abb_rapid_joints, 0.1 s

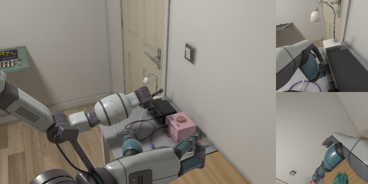R joints 33 68 3 121 -95 44 -101, 628 -307 612, 30 92 -26, 95 -31 2, 119, tips 21 -14 152, 30 130 154, 6 130 155. L joints 38 14 13 72 -34 -85 99, 733 620 33, 34 16 -93, 37 -93 -2, 2, tips 24 -42 133, 29 -72 136, 9 -56 78. Torso joints 551. Base. Camera 540 -753 994, 8 85 -51, 99 -10 -1
T_ROB_R: MoveAbsJ [32.8,67.9,3.1,121.4,-94.9,44.0,-100.9], vmax, fine, tool0;
T_ROB_R: g_MoveTo 119.0;
T_ROB_R: Set_thumb [21.3,-13.6,151.9];
T_ROB_R: Set_index [29.9,129.6,153.6];
T_ROB_R: Set_middle [5.8,130.2,154.5];
T_ROB_L: MoveAbsJ [38.5,14.3,13.2,72.0,-33.8,-84.9,99.3], vmax, fine, tool0;
T_ROB_L: g_MoveTo 1.6;
T_ROB_L: Set_thumb [24.2,-41.9,133.1];
T_ROB_L: Set_index [28.6,-72.1,135.8];
T_ROB_L: Set_middle [9.0,-55.8,78.2];
Set_torso [551.1];
Set_base [0.0,0.0,0.0];

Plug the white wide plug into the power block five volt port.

T_ROB_R: MoveAbsJ [32.9,67.9,3.0,121.3,-94.9,44.0,-100.9], vmax, fine, tool0;
T_ROB_R: Set_thumb [21.2,-13.5,151.9];
T_ROB_L: MoveAbsJ [38.8,14.3,13.1,71.6,-33.8,-84.9,99.3], vmax, fine, tool0;
T_ROB_L: g_MoveTo 0.0;
T_ROB_L: Set_thumb [26.3,-53.6,128.0];
T_ROB_L: Set_index [29.9,-59.2,128.5];
T_ROB_L: Set_middle [9.0,-55.8,78.1];
